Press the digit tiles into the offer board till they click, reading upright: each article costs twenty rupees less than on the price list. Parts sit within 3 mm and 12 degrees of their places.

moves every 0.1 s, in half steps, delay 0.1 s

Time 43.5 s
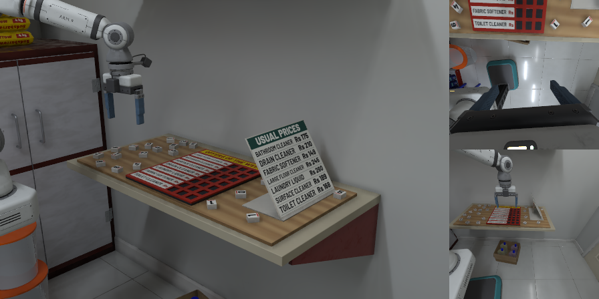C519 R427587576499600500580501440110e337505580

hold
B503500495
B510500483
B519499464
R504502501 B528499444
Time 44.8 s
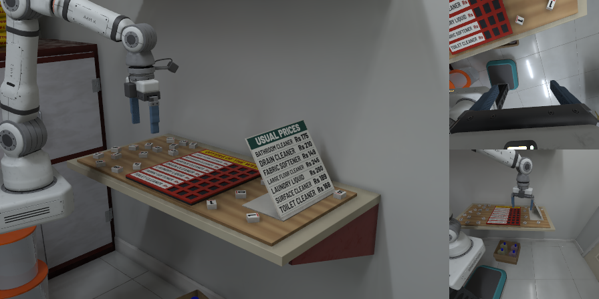C519 R444587554499600501552501414110e362505591

hold
R500500502
hold
hold
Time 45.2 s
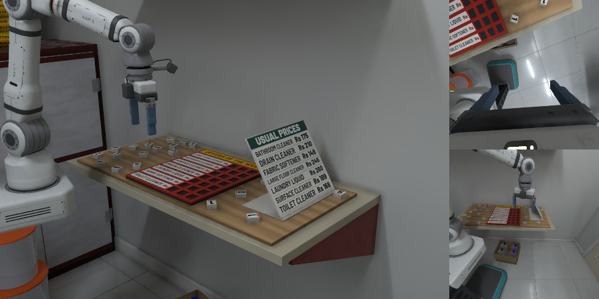C519 R443587553500600501550501414110e362505592

hold
R500500500
hold
hold
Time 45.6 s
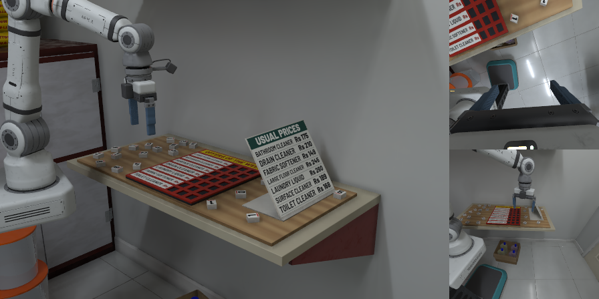C519 R443587553500600501550501414110e362505591

R519498507497486497500 B500500500
R540496512495468497500
R565494520493450496500
R587494530493436496500
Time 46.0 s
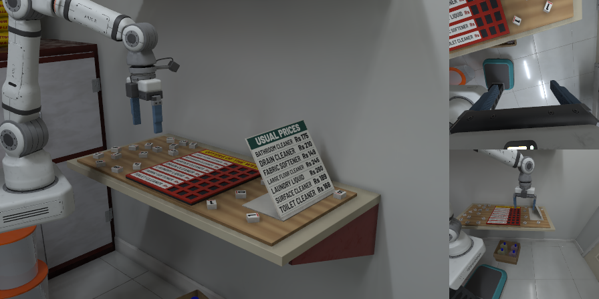C519 R450586555502600498566497425110e365505591

R599494534491426496500
R601490535490422498500
R603490535488420499500
R604492536488420499500
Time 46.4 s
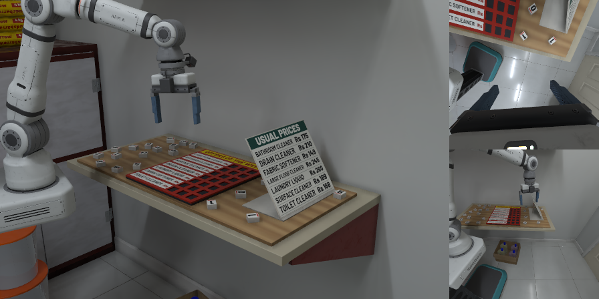C519 R471585562506600493595493471110e379509590

R603492535488420499500
R601490533487420501500
R603492533485420501500
R603492535485422503500
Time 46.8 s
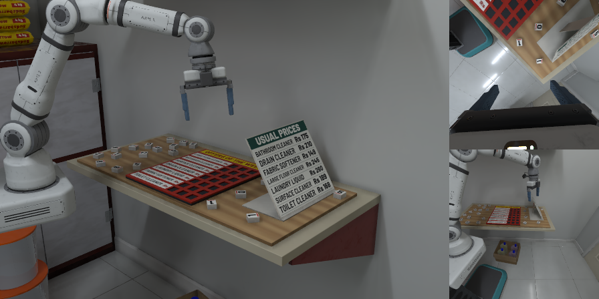C519 R492583569510599488596494529110e395517592

R591492533485430503500
R578492525487442501500
R553494517492460500500
R531494510496476501500
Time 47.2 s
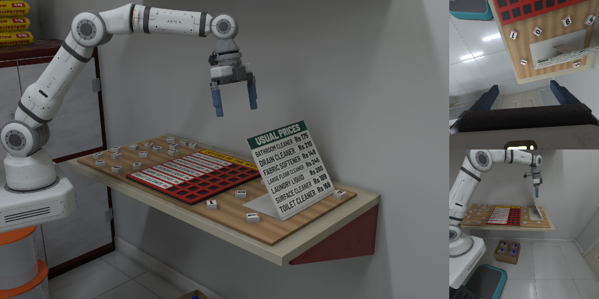C519 R509582574514598485576499566110e408525593

R511496505
R504498501500496500500
hold
hold
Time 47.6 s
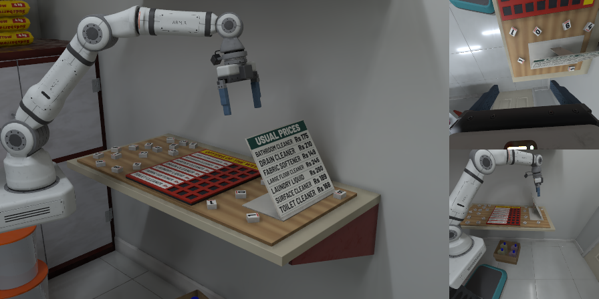C519 R510581575514598485572500570110e409527593

hold
R499516496501516502467
R500534492505532503500
R504558484507552504500
R505570481507566504500
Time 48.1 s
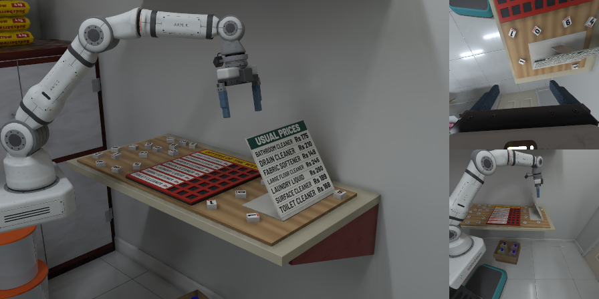C519 R510586574511598485581500558098e412530592

R505582479507578504500
R505586479510582502500
R506588477510584500500
R506586477509584498500
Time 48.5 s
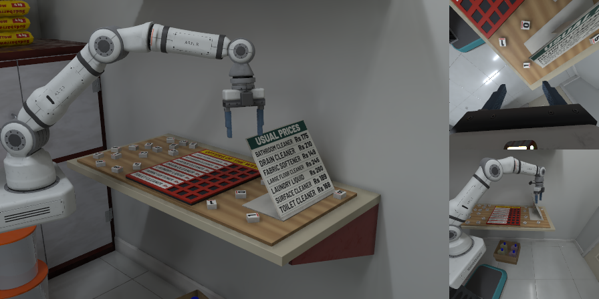C519 R511603570501599488600500506077e420538589

R507586479509584498500
R507586479509584498500
R510586478507584496500
R510586478506582493500
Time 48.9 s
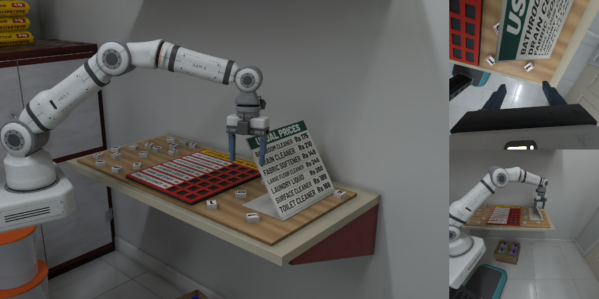C519 R513621565497600495586500449077e425546585

R509588480506582493500
R509586480506582493500
R509584480503576495500
R507576481500564498500
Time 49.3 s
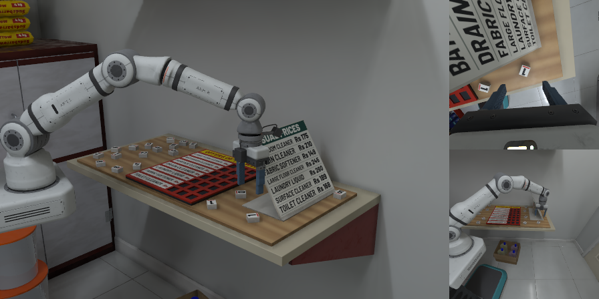C519 R515639561499600500543500410077e429553580

R505558489500544500500
R503538495500526498500
R500520498
R500508498
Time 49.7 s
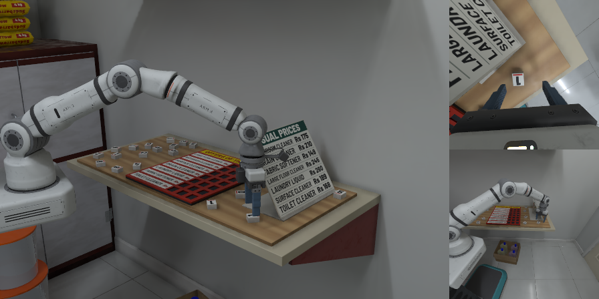C519 R516650558500600500516500401077e431558579

R500504500
hold
hold
hold
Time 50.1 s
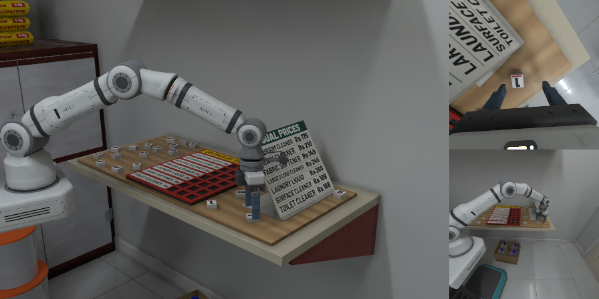C519 R516651558500600500516500401077e431558579

R505520497500502500500
R507540496
R505538497
R502518499
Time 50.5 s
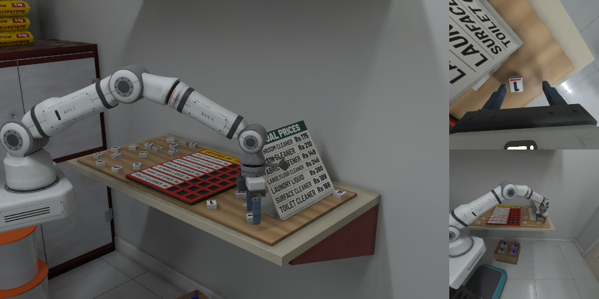C519 R517657558500600500515500401077e433562578

R498506500500500500500
R500504500
hold
hold
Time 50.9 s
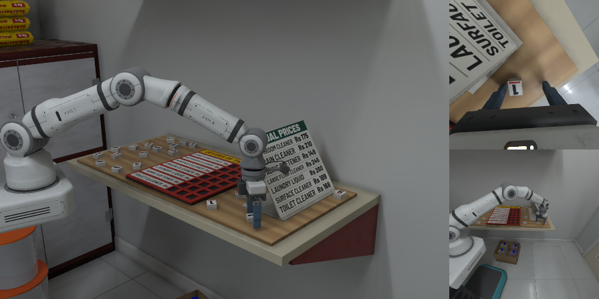C519 R517658558500600500515500401077e434563578

R498498500500500500460
R500500500500500500460
R500500500500500500460
R500500500500500500460
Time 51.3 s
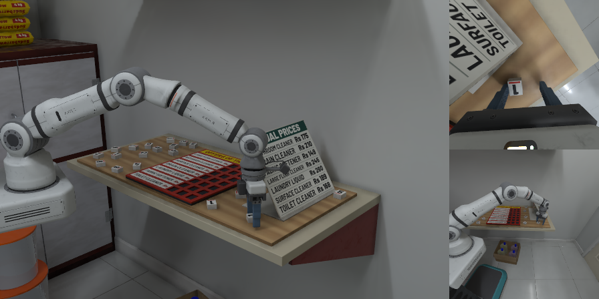C519 R517658558500600500515500401056e434563578

R500500500500500500462
hold
hold
hold
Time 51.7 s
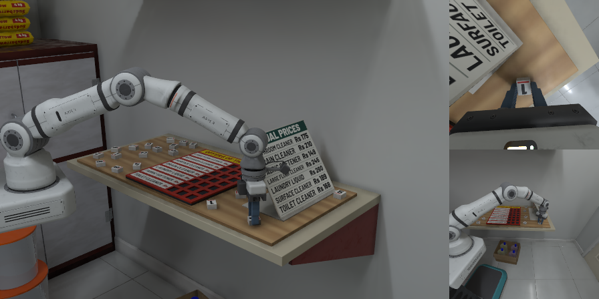C519 R517658558500600500515500401027e434563578

hold
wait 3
R498476500
R495454503500504500500
R475440510500522500500
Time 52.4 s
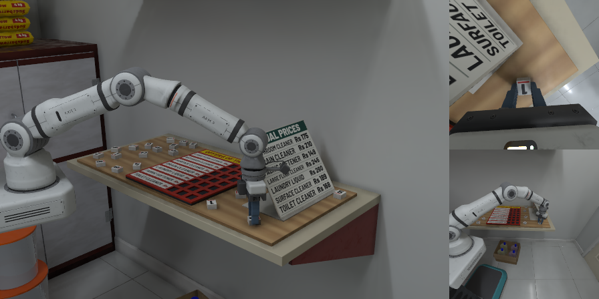C519 R517655558500600500515500401027e432560579

R451442523500544500500
R430448541500566500500
R418458556502580500500
R414472565502588500500
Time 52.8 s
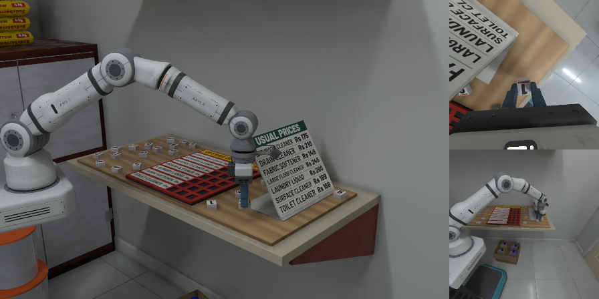C519 R506644564500600500480500402027e422542583

R417480570502590500500
R420488575502590500500
R423492578502590500500
R427496581501592502500
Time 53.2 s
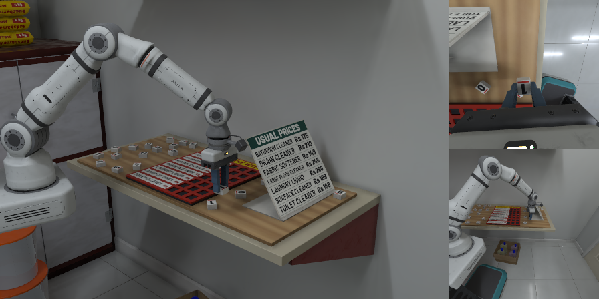C519 R489640579501600500425501433027e411528591

R430496584501592502500
R435498587502590500500
R439500588500590500500
R443506591500590500500
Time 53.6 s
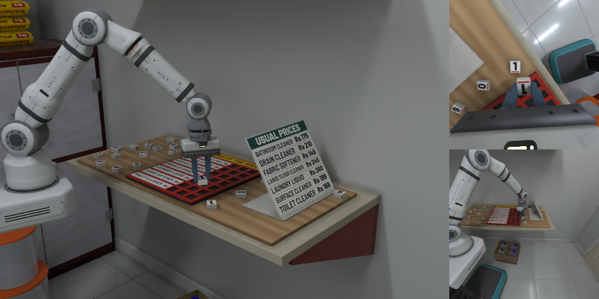C519 R475640596500600500400500492027e402521600

R446510594502590500500
R455518592502586500500
R463526584502578499500
R476530566502558500500
